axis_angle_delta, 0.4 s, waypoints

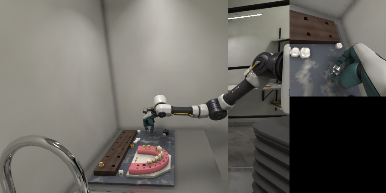R 463 -598 55, 0 0 -100, 47 -88 0, 11, tips 15 28 124, 15 64 125, 7 44 64, -10 41 57, -22 41 52. Base. Camera 663 427 486, -18 -96 -19, -98 20 -9

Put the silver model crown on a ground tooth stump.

position: 1.1 3.0 0.8; rotation: 0.00 0.00 1.00 18.2; gripper: 0.0; thumb: 0.2 1.5 -0.4; index: 0.3 -1.5 -0.5; middle: 0.0 0.0 0.0; ring: 0.0 0.1 -0.1; little: 0.0 0.1 -0.1
base: 0.0 0.0 0.0
